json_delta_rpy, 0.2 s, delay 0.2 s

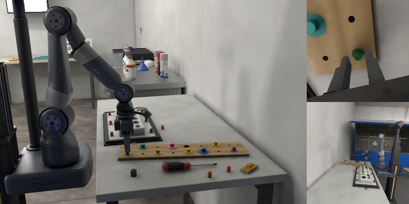R 317 -51 42, -1 0 -100, -1 -100 0, 26. Base. Camera 237 -1196 531, 16 95 -26, 99 -17 -3

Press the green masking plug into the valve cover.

{"arm": {"position": {"x": 0.2, "y": 0.1, "z": -3.4}}}
